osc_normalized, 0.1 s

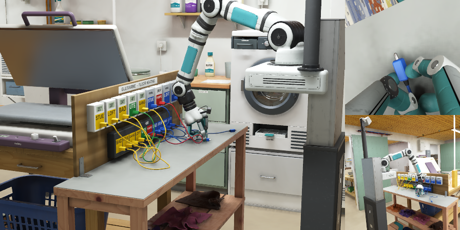R 455 -198 12, -41 -11 -91, 88 23 -42, 39, tips 0 28 100, 13 2 142, 16 22 108, -16 22 108, -13 -1 142. Base. Camera -346 2102 562, 38 -91 -18, -92 -38 0

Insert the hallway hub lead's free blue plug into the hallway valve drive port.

[-0.005, 0.001, 0.007, 0.000, 0.000, 0.000, 0.51, 0.000, 0.000, 0.000, 0.000, 0.000, 0.000, 0.000, 0.000, 0.000, 0.000, 0.000, 0.000, 0.000, 0.000, 0.000, 0.000, 0.000, 0.000]
